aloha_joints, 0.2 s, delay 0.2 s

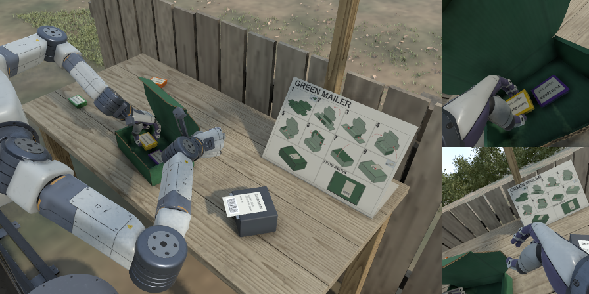R joints 53 64 -67 120 26 -35 121, 573 -155 197, 31 79 -53, 93 -37 0, 32, tips 15 23 125, 23 70 125, 6 70 125, -10 40 66, -21 38 59. L joints 80 38 -108 117 33 -72 95, 502 104 49, 0 0 -100, -100 1 0, 45, tips 15 -15 124, 24 -75 125, 6 -75 125, -10 -43 56, -22 -42 51. Torso joints 697. Base. Camera 28 -958 956, 46 61 -64, 80 -61 -1
[1.400, 0.664, -1.878, 2.051, 0.577, -1.261, 1.653, 0.47, 0.015, -0.015, 0.124, 0.024, -0.075, 0.125, 0.006, -0.075, 0.125, -0.010, -0.043, 0.056, -0.022, -0.042, 0.051, 0.920, 1.118, -1.166, 2.102, 0.456, -0.607, 2.108, 0.33, 0.015, 0.023, 0.125, 0.023, 0.070, 0.125, 0.006, 0.070, 0.125, -0.010, 0.040, 0.066, -0.021, 0.038, 0.059, 0.697, 0.000, 0.000, 0.000]

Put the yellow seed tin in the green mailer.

[1.357, 0.651, -1.905, 2.012, 0.516, -1.227, 1.678, 0.31, 0.016, -0.034, 0.122, 0.023, -0.066, 0.124, 0.006, -0.066, 0.123, -0.010, -0.043, 0.056, -0.022, -0.042, 0.051, 0.920, 1.119, -1.166, 2.102, 0.457, -0.607, 2.108, 0.33, 0.015, 0.023, 0.125, 0.023, 0.070, 0.125, 0.006, 0.071, 0.125, -0.010, 0.040, 0.067, -0.021, 0.039, 0.059, 0.697, 0.000, 0.000, 0.000]
